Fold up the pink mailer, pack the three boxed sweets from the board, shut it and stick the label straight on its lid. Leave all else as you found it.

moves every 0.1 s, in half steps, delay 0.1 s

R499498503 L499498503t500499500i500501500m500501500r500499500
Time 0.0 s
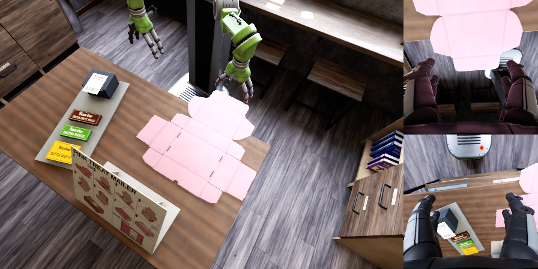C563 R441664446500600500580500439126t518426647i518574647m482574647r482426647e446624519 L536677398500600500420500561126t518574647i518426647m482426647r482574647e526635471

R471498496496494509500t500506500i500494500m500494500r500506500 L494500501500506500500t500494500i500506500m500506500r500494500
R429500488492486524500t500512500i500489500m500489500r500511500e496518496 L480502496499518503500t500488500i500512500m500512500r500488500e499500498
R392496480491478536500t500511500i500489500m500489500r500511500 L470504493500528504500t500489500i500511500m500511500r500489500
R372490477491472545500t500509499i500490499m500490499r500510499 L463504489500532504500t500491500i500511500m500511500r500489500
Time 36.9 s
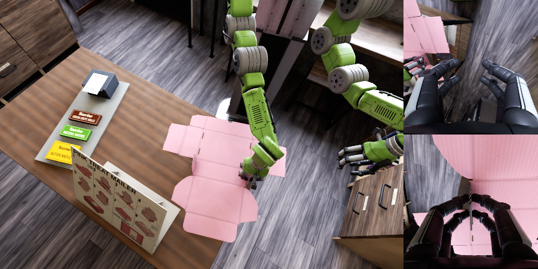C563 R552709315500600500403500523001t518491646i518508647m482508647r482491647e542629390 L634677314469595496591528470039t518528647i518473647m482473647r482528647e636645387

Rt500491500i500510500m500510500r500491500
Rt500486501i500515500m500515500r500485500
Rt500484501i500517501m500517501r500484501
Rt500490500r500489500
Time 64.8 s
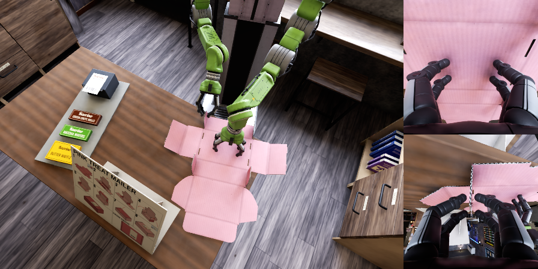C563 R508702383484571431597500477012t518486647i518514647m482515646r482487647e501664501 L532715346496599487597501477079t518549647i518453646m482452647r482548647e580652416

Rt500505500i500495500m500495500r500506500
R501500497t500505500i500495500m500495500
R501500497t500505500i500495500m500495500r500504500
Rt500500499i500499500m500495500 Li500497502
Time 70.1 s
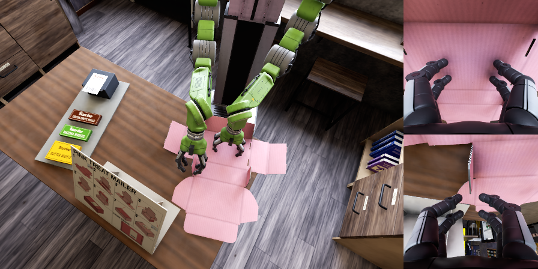C563 R492696318489587452597500477029t518477647i518523647m482523646r482477646e505652424 L532715346496599488597501477083t518549647i518450646m482452647r482548647e579652416

Li500514501
Li500515501
R502504499 Lt500494501
R504504500 Li500516501
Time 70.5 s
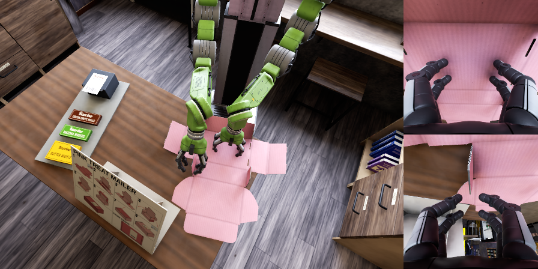C563 R492696318489587451597500477029t518477647i518523647m482523646r482477646e505653424 L532715346496599488597501477083t518549646i518450646m482452647r482548647e580652416

hold
R502502499 Lt500494500i500516501
hold
Lt500493500i500516501
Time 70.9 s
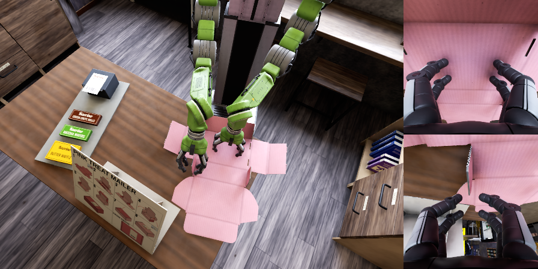C563 R493697318489587451597500478029t518477647i518523647m482523646r482477646e505653424 L532715346496599488597501477083t519549647i518450647m482452647r482548647e580652416

R500508500 Li500517501
R501524497
R500538496500498500500 Li500518500
R499542494 Lt500493500
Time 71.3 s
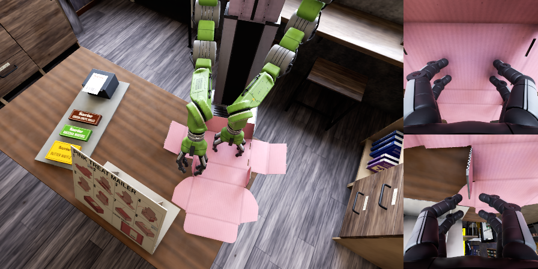C563 R493700317489587451597500478029t518477647i518523647m482523646r482477646e505653424 L532715346496599488597501477082t519549647i518450647m482452647r482548647e580652416

R500532496
R501516497
Lt500492500i500517500
hold
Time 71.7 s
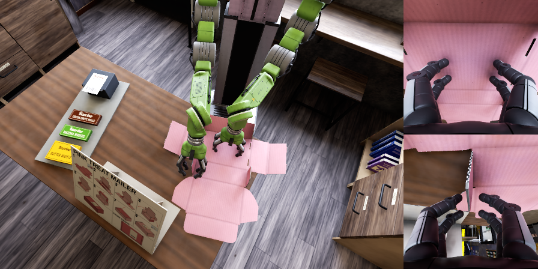C563 R492705317489587451598500478029t518477647i518523647m482523646r482477646e505655424 L532715346496599488597501477080t519548646i518452646m482452647r482548647e580652416

Rt500505500i500495500m500496500r500505500
hold
R503500501t500505500i500495500m500496500
Rt500505500i500495500m500496500r500505500 Lt499493501
Rt500505500i500495500m500496500r500505500
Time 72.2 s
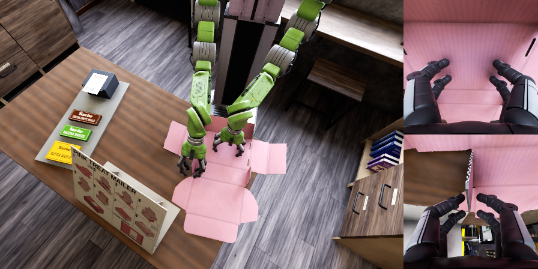C563 R493705317489587451598500478019t518483647i518518647m482519646r482482646e505655424 L532715346496599488597501477080t519548646i518452646m482452647r482548647e580652416

Rt500505500i500495500m500496500r500505500
Rt500505500i500495500m500496500r500505500 Li500515501
Rt500505500i500495500m500496500r500505500 Li500514501
Rt500505500i500495500m500496500r500505500
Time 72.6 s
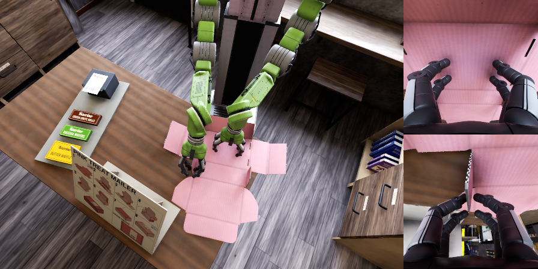C563 R493705317489587451598500478006t518490647i518512647m482514646r482488647e505655424 L532715346496599488597501478078t518548647i518454646m482452647r482548647e580652416

Rt500505500i500495500m500496500r500505500 Li500513501
Rt500502500i500495500m500496500r500505500 Lt500493500
Rt500500499i500500499m500496500r500504500 Li500512501
Ri500500499m500496500r500503500
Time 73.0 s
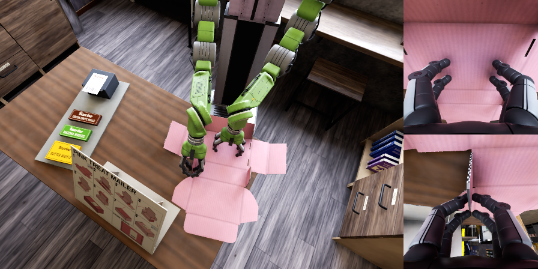C563 R493705317489587451598500478000t518493647i518509648m482509646r482494647e505655424 L532715346496599488597501477077t518547647i518454647m482452647r482548647e580652416

Rm500495500 Li500512501
Rt500503499i500495498m500496498r500505498 Lt501494500i500511501
Rt500508497i500487495m500490495r500512494
Rt500513494i500480491m500483491r500519490
Rt500514493i500480490m500482490r500520489 Li500510501
hold
R502500499
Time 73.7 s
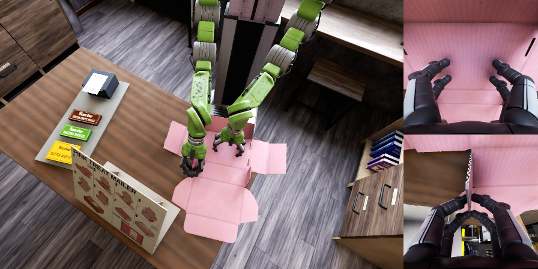C563 R493706317489587451598500478000t518494646i518507646m482507646r482496646e505655424 L532715346496599488597501477077t519547647i518454647m482452647r482548647e580652416

Lt500495501i500509501
hold
R502500499
Lt500496500i500508500
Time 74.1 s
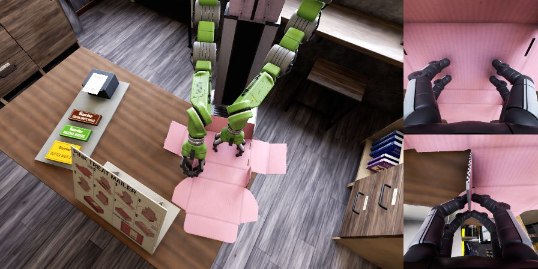C563 R493706317489587451598500478000t518494646i518507646m482507646r482496646e505655424 L532715346496599488597501477077t519547647i518454647m482452647r482548647e580652416

R504500498
hold
hold
R502500499 Lt500496500i500507501
